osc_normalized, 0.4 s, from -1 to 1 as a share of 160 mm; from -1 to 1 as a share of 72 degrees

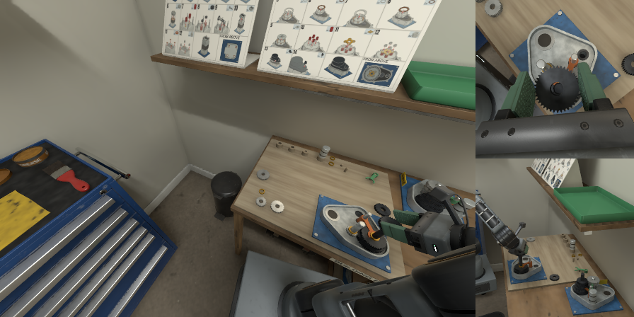R 304 -178 971, 49 52 -71, 73 -68 0, 56. Base. Camera 17 189 1408, 67 19 -72, 28 -96 0

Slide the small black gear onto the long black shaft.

[0.003, -0.008, -0.084, 0.000, 0.000, 0.000, 0.00, 0.000, 0.000, 0.000]
